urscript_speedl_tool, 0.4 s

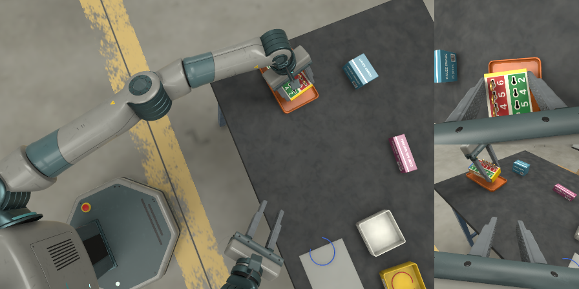R 142 854 -79, 41 58 70, 86 1 -50, 40. L 256 976 292, 44 89 -13, -78 31 -54, 80. Camera 1038, 0 99 11, 100 0 0

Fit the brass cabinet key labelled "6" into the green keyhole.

speedl(in_tool([0.000, 0.000, 0.000, 0.00, 0.00, 0.00]), a=5) # right
rq_move(176) # right
speedl(in_tool([-0.002, 0.004, 0.006, 0.00, 0.00, 0.00]), a=5) # left
rq_move(116) # left
